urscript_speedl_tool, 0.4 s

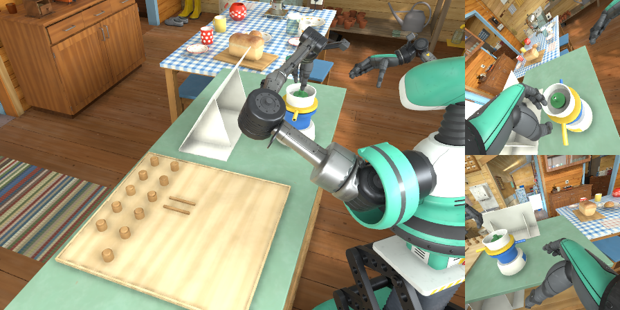R 506 656 1274, -57 65 -50, -68 -4 73, 96, tips 15 -12 123, 21 106 124, 4 106 125, -13 107 122, -28 104 102. L 229 588 1115, -1 100 3, 11 3 -99, 34, tips 15 -22 124, 24 -71 125, 6 -71 125, -10 -41 66, -21 -39 59. Base. Camera 858, 0 63 78, 100 0 0

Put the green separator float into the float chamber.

speedl(in_tool([0.000, 0.000, 0.000, 0.00, 0.00, 0.00]), a=5) # right
rq_move(0) # right
set_thumb([0.000, 0.000, 0.000]) # right
set_index([0.000, 0.000, 0.000]) # right
set_middle([0.000, 0.000, 0.000]) # right
set_ring([0.000, 0.000, 0.000]) # right
set_little([0.000, 0.000, 0.000]) # right
speedl(in_tool([-0.052, 0.126, -0.030, 0.00, 0.00, 0.00]), a=5) # left
rq_move(164) # left
set_thumb([0.000, 0.000, 0.000]) # left
set_index([0.000, 0.000, 0.000]) # left
set_middle([0.000, 0.000, 0.000]) # left
set_ring([0.000, 0.000, 0.000]) # left
set_little([0.000, 0.000, 0.000]) # left
set_base([0.000, 0.000, 0.000])
